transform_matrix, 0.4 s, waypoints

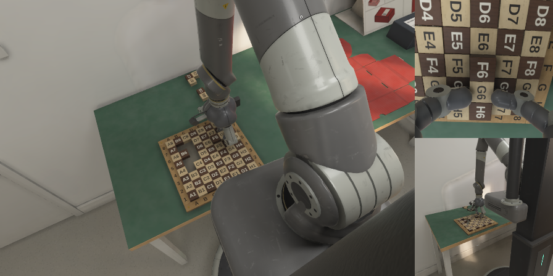R 448 45 33, 2 0 -100, 100 7 2, 21, tips 0 -26 158, 30 127 155, 0 19 160, -30 126 156. Base. Camera -39 189 775, 55 -10 -83, -34 -93 -12
matrix: -0.073 0.997 0.020 0.448 0.997 0.073 -0.003 0.045 -0.005 0.020 -1.000 0.033; gripper: 0.021; thumb: 0.000 -0.026 0.158; index: 0.030 0.127 0.155; middle: 0.000 0.019 0.160; ring: -0.030 0.126 0.156
base: 0.000 0.000 0.000

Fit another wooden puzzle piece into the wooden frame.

matrix: -0.073 0.997 0.018 0.448 0.997 0.073 -0.004 0.044 -0.005 0.018 -1.000 0.029; gripper: 0.007; thumb: 0.000 -0.020 0.155; middle: 0.000 0.009 0.155
